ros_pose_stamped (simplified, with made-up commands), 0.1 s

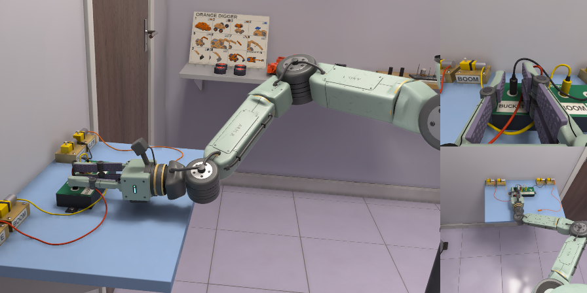R 938 33 57, 100 1 -5, 1 -100 3, 24. Camera 620 812 459, 5 -93 -37, -100 -8 6
pose: {position: {x: 0.9383, y: 0.0332, z: 0.0573}, orientation: {x: 0.726, y: 0.013, z: 0.687, w: 0.007}}
gripper: {position: 0.0239}

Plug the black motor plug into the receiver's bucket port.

pose: {position: {x: 0.9337, y: 0.0331, z: 0.0571}, orientation: {x: 0.726, y: 0.013, z: 0.687, w: 0.007}}
